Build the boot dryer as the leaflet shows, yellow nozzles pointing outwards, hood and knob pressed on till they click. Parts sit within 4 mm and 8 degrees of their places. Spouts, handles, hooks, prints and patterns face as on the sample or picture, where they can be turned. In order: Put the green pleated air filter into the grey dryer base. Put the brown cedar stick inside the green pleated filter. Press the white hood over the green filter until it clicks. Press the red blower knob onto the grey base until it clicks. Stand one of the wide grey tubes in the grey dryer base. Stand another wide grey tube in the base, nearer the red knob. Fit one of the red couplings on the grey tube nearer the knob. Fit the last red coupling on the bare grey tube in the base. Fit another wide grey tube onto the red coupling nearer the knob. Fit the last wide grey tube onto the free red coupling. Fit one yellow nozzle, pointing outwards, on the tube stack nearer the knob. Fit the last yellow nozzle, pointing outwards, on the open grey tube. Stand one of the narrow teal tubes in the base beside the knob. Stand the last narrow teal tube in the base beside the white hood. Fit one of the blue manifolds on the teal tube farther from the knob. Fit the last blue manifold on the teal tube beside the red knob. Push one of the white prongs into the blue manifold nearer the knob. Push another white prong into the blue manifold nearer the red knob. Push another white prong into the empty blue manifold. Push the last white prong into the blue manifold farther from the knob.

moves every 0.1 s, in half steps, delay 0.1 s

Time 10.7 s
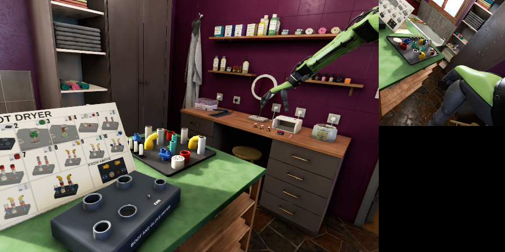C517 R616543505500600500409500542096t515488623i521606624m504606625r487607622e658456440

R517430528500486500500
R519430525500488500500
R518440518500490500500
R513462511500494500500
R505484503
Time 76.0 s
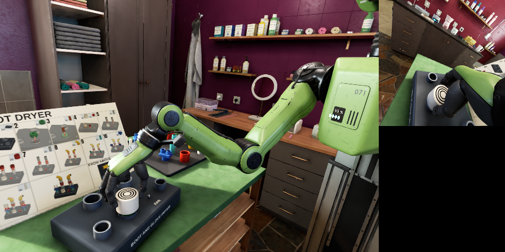C517 R472579356501600499412500452045t515516624i524576625m506576625r490543556e552563394

R500510500
R500512500
R500512500
R500512500
R500510500
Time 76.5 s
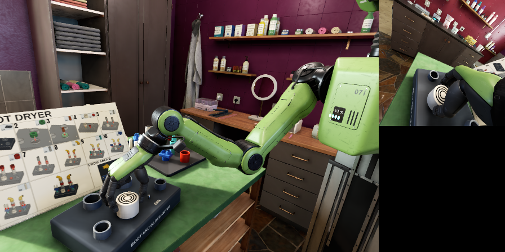C517 R472582356501600499412500452045t515516624i524576625m506576625r490543556e553564394

R500510500
R500512500
R502516501
R502520501
R502524501
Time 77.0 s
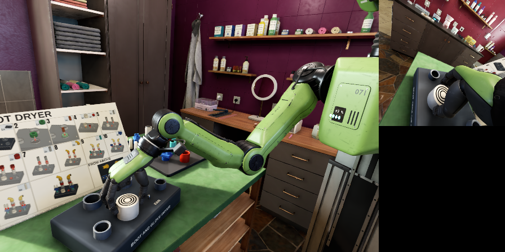C517 R472583356500600499412500452045t515516624i524576625m506576625r490543556e553565395

R502528501
R502532501
R502536501
R502540501
R504544502
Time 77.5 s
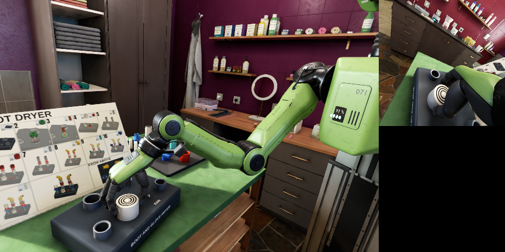C517 R472584356499600498412498453045t515515624i524575625m506576625r490543556e554565395

R504546502
hold
R504536502
R502530501
R502526501
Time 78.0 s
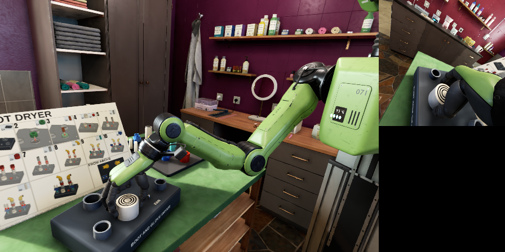C517 R472585356498600498412498453045t515515624i524575625m505575624r490543556e554566395

R502522501
R502518501
R502514501
R502510501
R502506501
